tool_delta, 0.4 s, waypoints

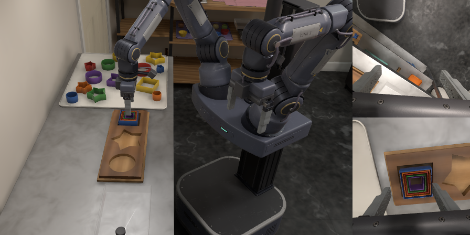R -142 753 1079, 0 100 0, -1 0 -100, 77. L 208 542 747, 0 100 0, 54 0 -84, 110. Base. Camera 833, 3 60 80, 100 -4 0

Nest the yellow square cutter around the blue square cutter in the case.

R531345478500500522515 L500499500500500500500 B500500500
